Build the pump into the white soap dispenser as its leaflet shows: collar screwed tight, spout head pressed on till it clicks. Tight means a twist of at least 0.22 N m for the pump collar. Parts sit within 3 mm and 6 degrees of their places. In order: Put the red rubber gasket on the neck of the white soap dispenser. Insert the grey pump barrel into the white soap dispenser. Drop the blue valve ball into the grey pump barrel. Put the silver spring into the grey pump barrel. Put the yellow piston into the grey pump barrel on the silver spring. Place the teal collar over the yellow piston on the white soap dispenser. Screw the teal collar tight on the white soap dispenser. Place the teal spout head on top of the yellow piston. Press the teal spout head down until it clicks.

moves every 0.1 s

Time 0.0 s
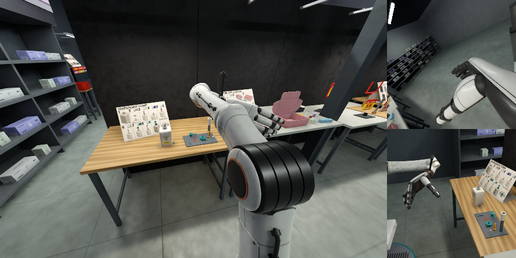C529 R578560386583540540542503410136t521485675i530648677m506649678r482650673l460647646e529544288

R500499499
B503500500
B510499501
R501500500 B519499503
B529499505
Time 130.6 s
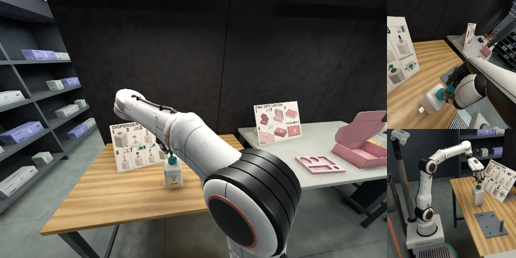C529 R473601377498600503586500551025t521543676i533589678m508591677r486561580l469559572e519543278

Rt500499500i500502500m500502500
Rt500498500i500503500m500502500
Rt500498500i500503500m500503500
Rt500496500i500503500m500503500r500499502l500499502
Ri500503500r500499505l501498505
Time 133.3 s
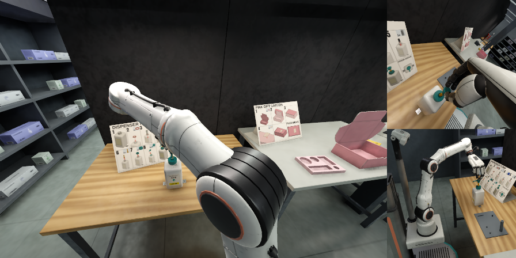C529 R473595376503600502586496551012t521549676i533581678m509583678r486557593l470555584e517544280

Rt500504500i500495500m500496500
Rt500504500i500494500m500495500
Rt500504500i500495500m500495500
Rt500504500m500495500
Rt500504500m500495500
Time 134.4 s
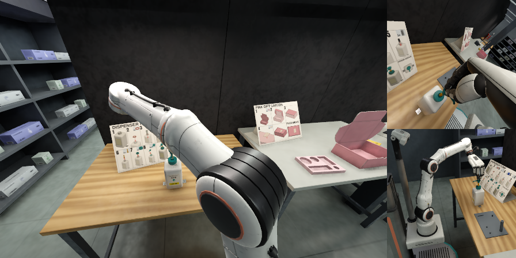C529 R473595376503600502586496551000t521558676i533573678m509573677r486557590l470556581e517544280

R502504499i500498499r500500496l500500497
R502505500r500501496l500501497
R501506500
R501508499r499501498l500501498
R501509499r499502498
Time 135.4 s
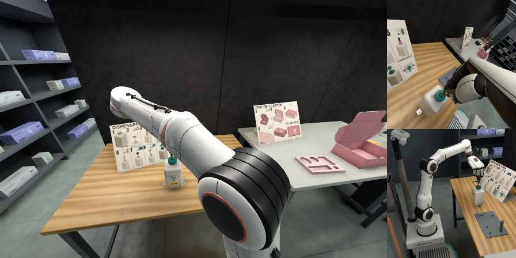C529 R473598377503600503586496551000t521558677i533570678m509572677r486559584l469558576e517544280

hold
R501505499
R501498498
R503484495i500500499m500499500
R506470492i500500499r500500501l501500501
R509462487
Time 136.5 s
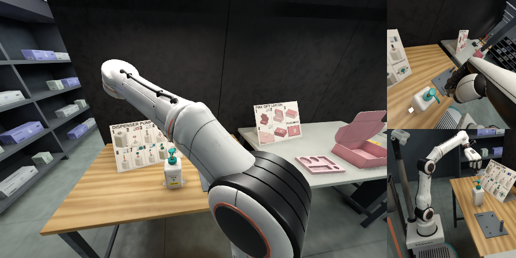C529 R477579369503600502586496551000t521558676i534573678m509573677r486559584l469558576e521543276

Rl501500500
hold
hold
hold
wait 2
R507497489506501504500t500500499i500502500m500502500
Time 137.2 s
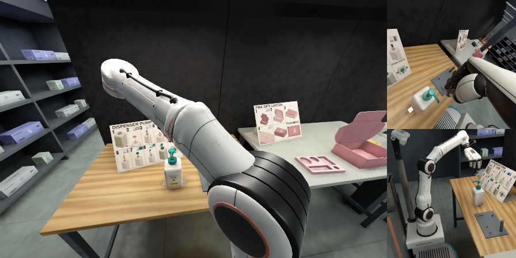C529 R477579369503600503586496551000t521558676i534573678m509573677r486559584l470558576e521543276

R513494478511501507500t500483501i502516502m501519502r500499503l501498503
R517491472513501509500t501470502i501531502m501536503r500498507l501498506
R516493473513501510500t500464501i500536501m499536500r500500506l500499505
R515494473513501510500t500473499i498521498m499524498r500501505l500500504
R515494474513501509500t499486498i499514498r500500503
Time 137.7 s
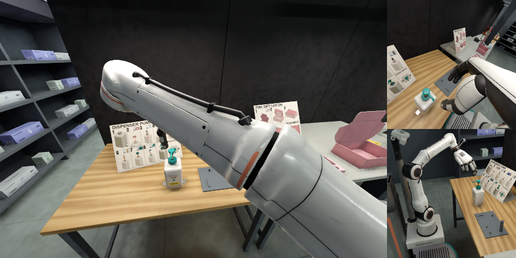C529 R484576356486595528587499549073t521518677i534611678m509615678r486558592l470556583e542541256

R513495479510501508500t500495499l500500502
R510496484507501506500r500499502
R506498492504501503500r500499501
hold
hold
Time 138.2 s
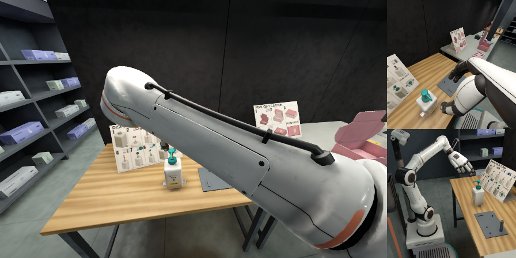C529 R487574351480590538588500547080t521516676i534617678m509617678r486557594l469556584e555544248

R500500500
hold
hold
hold
hold
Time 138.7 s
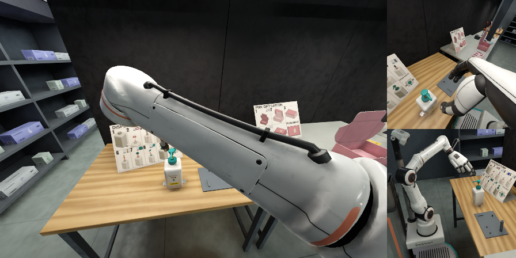C529 R487574351480591537588500547080t521516676i534617678m509617678r486557594l469556584e554544248

hold
hold
hold
hold
hold
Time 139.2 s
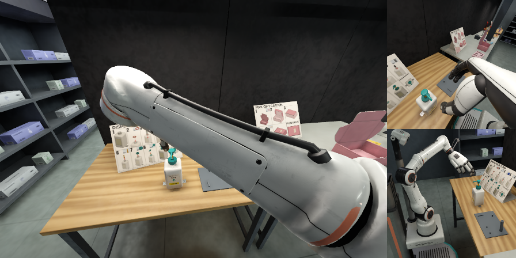C529 R487574351480591537588500547080t521516676i534617678m509617678r486557594l469556584e554544248

done
